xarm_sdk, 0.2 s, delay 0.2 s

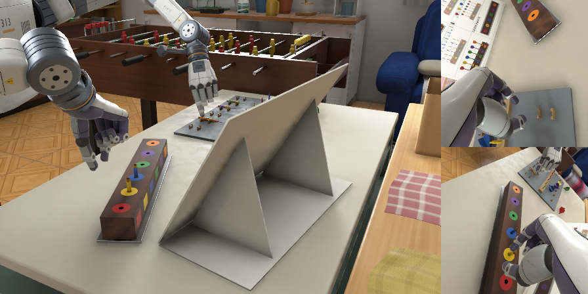R 398 -302 134, 0 0 -100, 25 97 0, 10, tips 15 29 124, 15 64 125, 6 43 74, -10 40 66, -22 39 60. L 537 171 71, 15 0 -99, -11 99 -2, 10, tips 15 -29 124, 15 -65 126, 7 -43 74, -10 -40 66, -21 -39 59. Base. Camera 651 -969 448, -5 92 -40, 100 5 0
right.set_servo_cartesian([398.3, -301.8, 134.2, -180.0, -0.1, 165.6])
right.set_gripper_position(85)
right.move_thumb(15.2, 29.3, 124.2)
right.move_index(15.4, 64.5, 125.4)
right.move_middle(6.1, 43.4, 74.1)
right.move_ring(-10.0, 40.5, 66.2)
right.move_little(-21.5, 38.8, 59.9)
left.set_servo_cartesian([537.0, 170.5, 70.8, -179.0, 8.4, -173.5])
left.set_gripper_position(85)
left.move_thumb(15.2, -29.2, 124.3)
left.move_index(14.9, -64.6, 125.8)
left.move_middle(6.6, -43.0, 74.2)
left.move_ring(-9.6, -40.3, 65.8)
left.move_little(-21.4, -38.9, 59.5)
base.move(0.0, 0.0, 0.0)

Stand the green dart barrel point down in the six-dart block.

right.set_servo_cartesian([398.2, -301.9, 134.0, -179.9, -0.1, 165.6])
right.set_gripper_position(83)
right.move_thumb(15.2, 29.1, 124.2)
right.move_index(15.4, 64.4, 125.0)
right.move_middle(6.0, 43.4, 73.6)
right.move_ring(-10.1, 40.8, 65.8)
right.move_little(-21.1, 38.8, 60.2)
left.set_servo_cartesian([560.8, 268.2, 62.1, -179.3, 22.5, -185.1])
left.set_gripper_position(87)
left.move_thumb(15.3, -29.1, 124.4)
left.move_index(14.7, -64.4, 125.7)
left.move_middle(6.6, -43.0, 74.4)
left.move_ring(-9.7, -40.4, 65.6)
left.move_little(-20.9, -39.0, 59.2)
